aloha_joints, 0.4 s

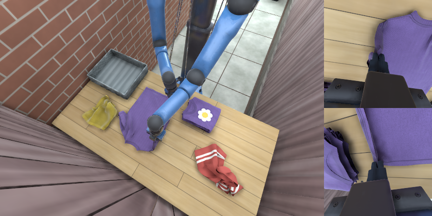R joints -40 3 101 12 -94 42, 367 86 50, 0 27 -96, 1 -96 -27, 2. L joints -10 39 56 -1 -93 10, 664 118 98, 6 0 -100, 0 -100 0, 3. Torso joints 718. Base. Camera 816 274 977, -34 -23 -91, -51 86 -3
[-0.170, 0.688, 0.985, -0.012, -1.615, 0.171, 0.03, -0.704, 0.060, 1.764, 0.202, -1.643, 0.731, 0.03, 0.718, 0.000, 0.000, 0.000]

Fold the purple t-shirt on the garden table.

[-0.250, 0.672, 1.036, -0.029, -1.594, 0.244, 0.03, -0.618, -0.001, 1.817, 0.305, -1.592, 0.654, 0.00, 0.718, 0.000, 0.000, 0.000]
